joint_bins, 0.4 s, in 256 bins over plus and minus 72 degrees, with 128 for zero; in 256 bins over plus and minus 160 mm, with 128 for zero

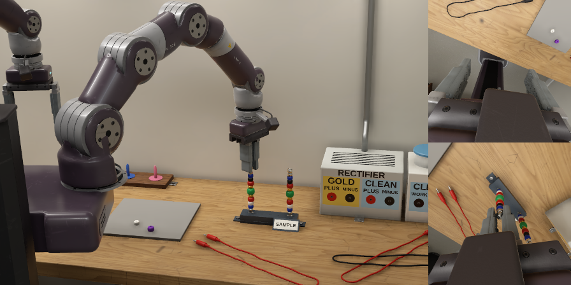R joints 41 44 18 73 0 44 -89, 426 -507 154, 0 -1 -100, 74 -67 1, 13. L joints -33 -1 29 96 0 55 33, 351 -4 316, 0 0 -100, 0 -100 0, 94. Torso joints 825. Base. Camera -1230 -461 823, 94 2 -34, 1 -100 -3

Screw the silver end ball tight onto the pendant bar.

128 128 128 127 128 129 213 0 128 128 128 128 128 128 128 255 128 128 128 128
